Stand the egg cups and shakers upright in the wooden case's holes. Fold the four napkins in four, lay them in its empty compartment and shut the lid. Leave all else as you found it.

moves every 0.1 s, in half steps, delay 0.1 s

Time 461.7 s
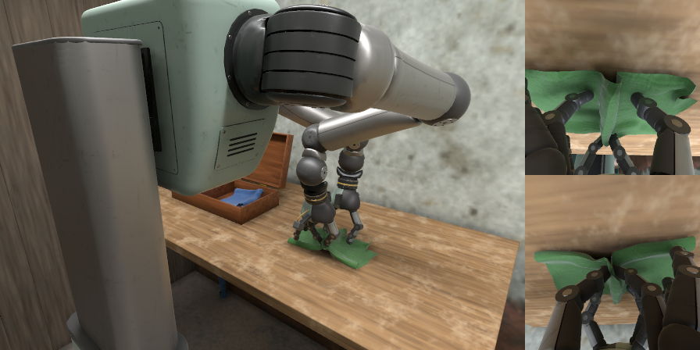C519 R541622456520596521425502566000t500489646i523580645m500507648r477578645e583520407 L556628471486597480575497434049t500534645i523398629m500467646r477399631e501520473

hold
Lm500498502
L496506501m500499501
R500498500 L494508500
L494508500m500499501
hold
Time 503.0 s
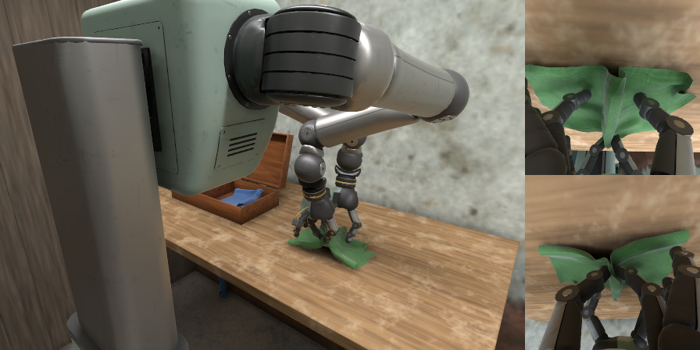C519 R541619456523595523425502566000t500489646i523580645m500507648r477578645e582519408 L554627470485597479575497434057t500538645i523398629m500464647r477399630e499518476

L499510498
L499508498
hold
hold
Lt500498499m500502500r500499499
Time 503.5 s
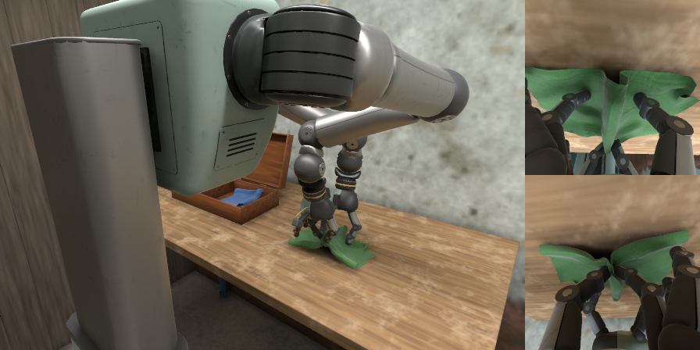C519 R541619455523595523425502566000t500489646i523580645m500507648r477578645e582519408 L554628470485597479576498435057t500538645i523398629m500463646r477399630e500520474

Lt500495499i500502502m500507499r500500499
Lt500492499i500504504m500512499r500504503
Lt500492499i500506505m500512499r500506505
Lt500490498i500506505m500514498r500506504
Lt500493499i500506505m500508499r500504503
Lt500495500i500507505m500504500
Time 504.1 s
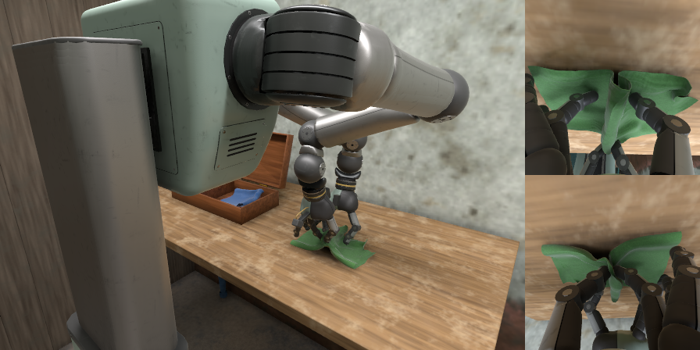C519 R541619456523595523425502566000t500489646i523580645m500507648r477578645e582519408 L554628470485597479575498434037t500530644i523403634m500475645r477407637e500520474

Li500507505m500500502r500498499
Lt500499501i500503502m500498502r500496497
Li500501501r500495496
Li500499499m500497501r500495496
Lt500503501i500495496m500494502r500494495
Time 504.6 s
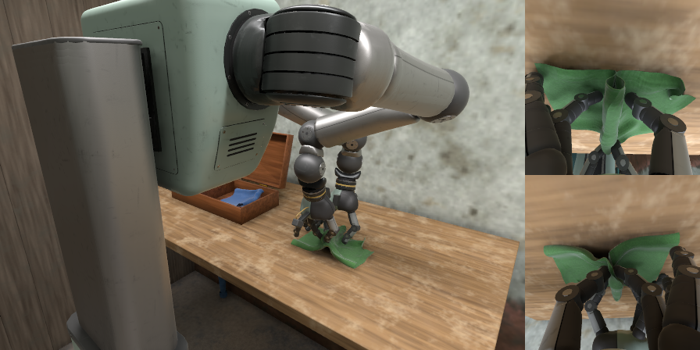C519 R541619456523595523425502566000t500489646i523580645m500507648r477578645e582519408 L554628470485597479575497434029t500526644i523409638m500479645r477407637e500520475

Lt500506501i500491493m500491502r500492494
Lt500507501i500489491m500490502r500493494
Lt500507500m500489501
Lm500489501
Lt500504500m500490501
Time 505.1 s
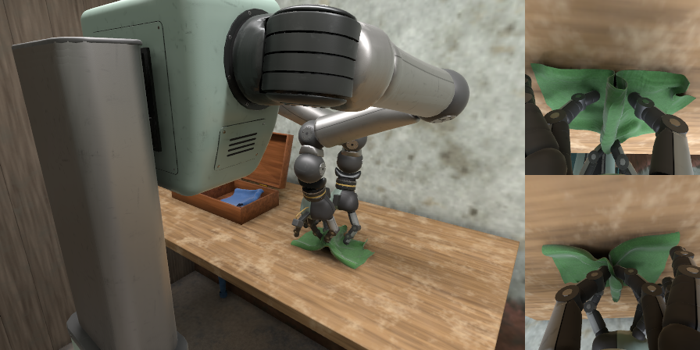C519 R541619456523595523425502566000t500489646i523580645m500507648r477578645e582519408 L554628470485597479575497434039t500531645i523399630m500475645r477398630e500520474

Lt500501500m500491502
Lm500498501
Lt500495500i500502502m500507500r500502502
Lt500489498i500504504m500516497r500506505
Lt500484496i500506505m500522494
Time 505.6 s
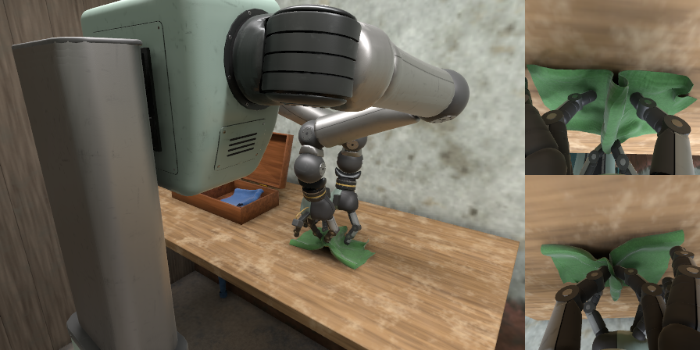C519 R541619456523595523425502566000t500489646i523580645m500507648r477578645e582519408 L554628470485597479575498434042t500532645i523398630m500473645r477398630e500520474

Lt500483495i500506505m500522493r500506505
Lt500503502i500497497m500490504r500496496
Lt500507503m500485506
Lt500508503
Lt500506502m500491502
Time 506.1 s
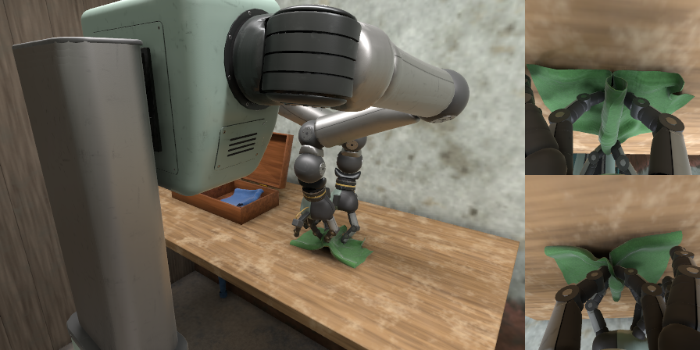C519 R541619456523595523425502566000t500489646i523580645m500507648r477578645e582519408 L554628470485597479575497434025t500524644i523399630m500481645r477399630e500520475

Lm500492502
Lm500492502
Lm500493502
Lt500502501m500493502
Lm500493502
Lm500493502
Lm500493502
Lt500498500m500497502
Lt500496499m500502500
Lt500491498i500504503m500510498r500501502
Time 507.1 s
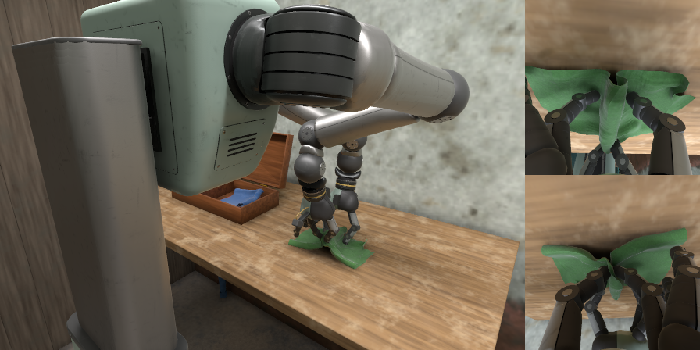C519 R541619456523595523425502566000t500489646i523580645m500507648r477578645e582519408 L554628470485597479575497434034t500528646i523398629m500476646r477398629e500520475

Lt500487496i500506505m500516495r500504504
Lt500487496i500506505m500517495r500506505
Lt500490497i500506505m500512496r500506505
Lt500498500i500506505m500500501r500506505
Lt500501502i500507505m500495503r500506505
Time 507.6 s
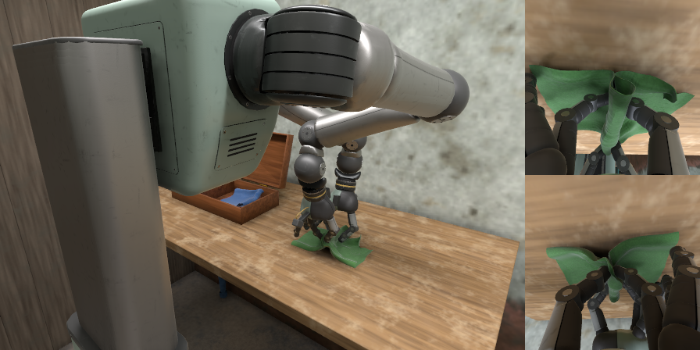C519 R541619456523595523425502566000t500489646i523580645m500507648r477578645e582519408 L554629470485597479575497434002t500514642i523405635m500494641r477403634e500520475

Li500507504m500494504r500507505
Li500504503r500503502
Lm500499501
L497498497t500497500i500502501m500504499r500501500
Lt500496499i500503502m500506498r500503502
